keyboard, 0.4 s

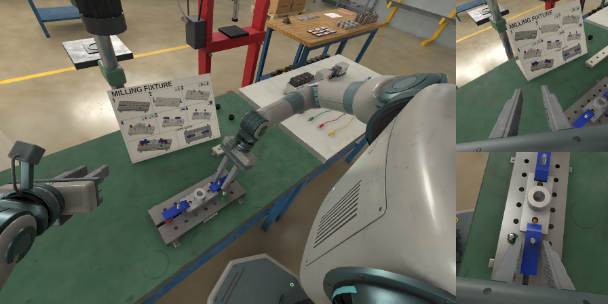R 43 665 437, -33 91 -26, -61 0 79, 35. L -263 417 281, -9 61 78, 99 0 12, 35. Camera 1603, 8 75 66, 99 -10 0

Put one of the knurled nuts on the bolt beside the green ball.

R> d16 r30 w41 k1 e4 j2 z4
